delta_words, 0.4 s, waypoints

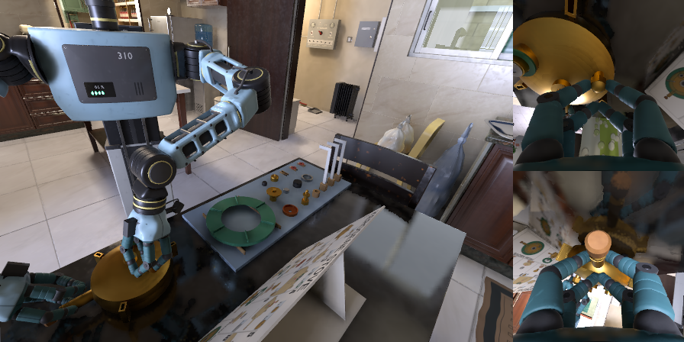R -350 484 281, 69 63 36, -66 34 67, 15, tips 19 -16 130, 19 15 130, -19 5 131, -19 -5 131. L -216 438 326, -15 95 -26, 87 0 -49, 16, tips 19 16 131, 19 -17 130, -19 -6 130, -19 6 130. Base. Camera 1302, 3 51 86, 100 -5 0

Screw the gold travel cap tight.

R right 0 tipaway 0 close 15t500512496i503478489m500478488r500522488 L left 8 away 14 cw 62 tipleft 1 close 15t500492497i500510496m500511495r500490495 B500500500
